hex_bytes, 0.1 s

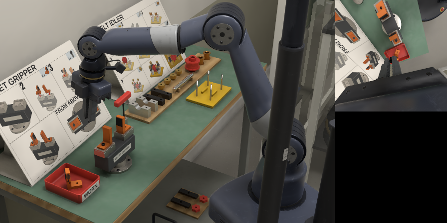R -212 824 1297, -12 99 1, 75 9 -66, 9. Base. Camera 1934, 0 53 85, 100 -1 0

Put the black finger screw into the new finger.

94880F7F47CF829792FFE800800800
